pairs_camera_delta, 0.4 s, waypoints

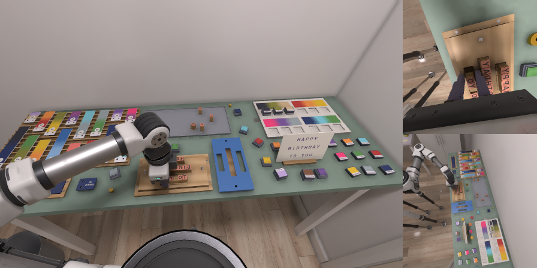R -113 141 590, 0 67 74, -9 -74 67, 25. Base. Head -13 48. Camera 570, 0 -67 -74

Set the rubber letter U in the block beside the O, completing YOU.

position x=+1 y=-15 z=-14 | base forward=+0 left=+0 turn_left=+0.0
